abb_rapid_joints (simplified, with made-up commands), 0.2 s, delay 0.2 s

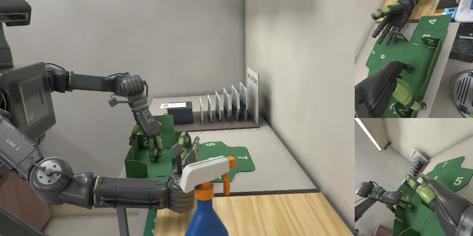R joints 55 27 -45 40 141 -89 -7, 531 -137 903, -63 78 1, 78 63 1, 46, tips 69 88 86, 33 143 97, 5 154 102, -22 142 101, -49 121 85. L joints 76 21 -76 100 68 -87 40, 434 4 854, -28 19 -94, -76 56 33, 95, tips 15 9 123, 24 -102 126, 6 -101 124, -10 -40 66, -21 -39 60. Torso joints 330. Base. Camera 606 -1010 1272, -4 96 -29, 100 3 -7
T_ROB_R: MoveAbsJ [55.2,27.4,-44.7,40.0,141.3,-89.2,-7.4], v10, fine, tool0;
T_ROB_R: g_MoveTo 45.8;
T_ROB_R: Set_thumb [69.1,87.7,86.3];
T_ROB_R: Set_index [33.5,143.2,97.0];
T_ROB_R: Set_middle [5.4,153.9,101.9];
T_ROB_R: Set_ring [-22.4,141.6,101.3];
T_ROB_R: Set_little [-48.6,121.5,85.1];
T_ROB_L: MoveAbsJ [76.4,20.9,-76.3,100.5,68.2,-87.0,40.4], v10, fine, tool0;
T_ROB_L: g_MoveTo 95.3;
T_ROB_L: Set_thumb [15.4,8.7,123.1];
T_ROB_L: Set_index [23.7,-102.0,125.6];
T_ROB_L: Set_middle [6.2,-101.2,124.3];
T_ROB_L: Set_ring [-9.9,-40.3,65.8];
T_ROB_L: Set_little [-21.5,-38.8,59.9];
Set_torso [330.0];
Set_base [0.0,0.0,0.0];

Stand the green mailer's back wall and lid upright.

T_ROB_R: MoveAbsJ [53.3,29.5,-44.2,46.0,141.4,-86.0,-5.1], v150, fine, tool0;
T_ROB_R: g_MoveTo 45.9;
T_ROB_R: Set_thumb [69.0,87.1,86.7];
T_ROB_R: Set_index [33.5,143.0,96.4];
T_ROB_R: Set_middle [5.7,153.7,102.3];
T_ROB_R: Set_ring [-22.4,144.2,98.0];
T_ROB_R: Set_little [-48.5,121.1,85.7];
T_ROB_L: MoveAbsJ [75.1,20.3,-77.3,98.0,69.1,-86.6,38.5], v50, fine, tool0;
T_ROB_L: g_MoveTo 95.9;
T_ROB_L: Set_thumb [13.4,5.3,123.4];
T_ROB_L: Set_index [24.1,-103.7,124.3];
T_ROB_L: Set_middle [8.4,-128.3,118.5];
T_ROB_L: Set_ring [-9.9,-40.6,66.5];
T_ROB_L: Set_little [-20.9,-39.3,60.0];
Set_base [0.0,-0.1,0.0];
